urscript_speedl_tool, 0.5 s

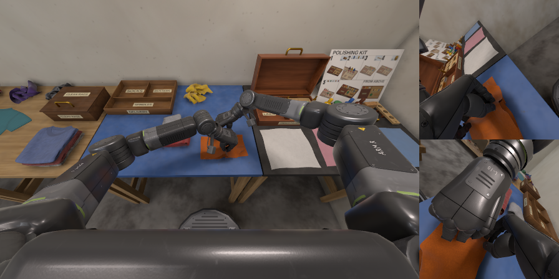R 66 570 437, 0 100 -1, -100 0 -9, 1, tips 15 39 124, 21 57 125, 5 54 126, -13 49 122, -28 51 110. L 82 571 344, -1 100 5, -100 -1 -9, 0, tips 13 -36 126, 20 -50 126, 4 -50 126, -12 -47 122, -27 -49 109. Base. Head 0 54. Camera 624, 0 82 58, 100 0 0

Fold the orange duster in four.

speedl(in_tool([-0.001, 0.001, 0.029, 0.00, 0.00, 0.00]), a=5) # right
rq_move(255) # right
set_thumb([0.000, 0.000, 0.000]) # right
set_index([0.000, 0.000, 0.000]) # right
set_middle([0.000, 0.000, 0.000]) # right
set_ring([0.000, 0.000, 0.000]) # right
set_little([0.000, 0.000, 0.000]) # right
speedl(in_tool([0.002, -0.002, 0.032, 0.02, 0.02, 0.00]), a=5) # left
rq_move(255) # left
set_thumb([0.000, 0.000, 0.000]) # left
set_index([0.000, 0.000, 0.000]) # left
set_middle([0.000, 0.000, 0.000]) # left
set_ring([0.000, 0.000, 0.000]) # left
set_little([0.000, 0.000, 0.000]) # left
set_base([0.000, 0.000, 0.000])
set_head([0.00, 0.00])
